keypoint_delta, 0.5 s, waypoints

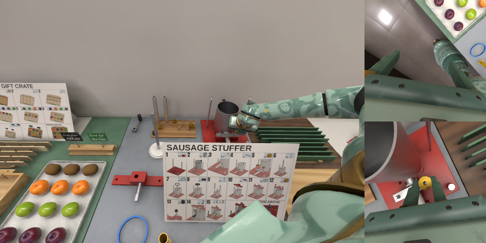R 273 533 496, 12 88 45, 97 -1 -25, 27. L -511 282 -79, 0 100 1, 87 0 49, 110. Base. Camera 624, 0 69 72, 100 0 0

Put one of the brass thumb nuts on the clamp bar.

R500513499527499494474500507 L500500500
